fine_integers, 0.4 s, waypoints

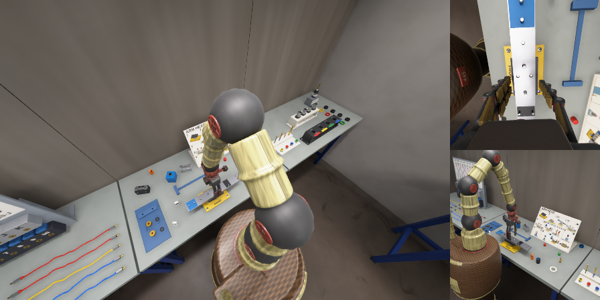R 396 -7 967, 0 -1 -100, 100 1 0, 67. Base. Camera 41 149 1820, 52 -35 -78, -55 -84 0
39649,-747,96731,22104,22234,-19,6656,0,0,0

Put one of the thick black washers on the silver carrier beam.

41184,8798,99923,22125,22250,-35,3656,-2,2,1
